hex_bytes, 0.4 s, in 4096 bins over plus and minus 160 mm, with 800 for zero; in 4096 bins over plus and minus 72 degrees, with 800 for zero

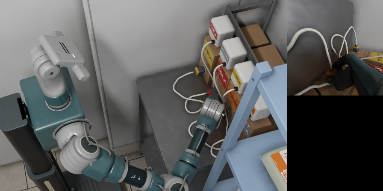R 316 1440 763, 67 73 9, -49 36 79, 24, tips 24 26 124, 24 67 126, 6 63 124, -10 41 61, -21 40 54. Base. Camera 1498, 0 86 51, 100 0 0

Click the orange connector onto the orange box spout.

7F27BD7038008008007307B47987F78018287F57FB82D8038027F78387FE8058387FB800800
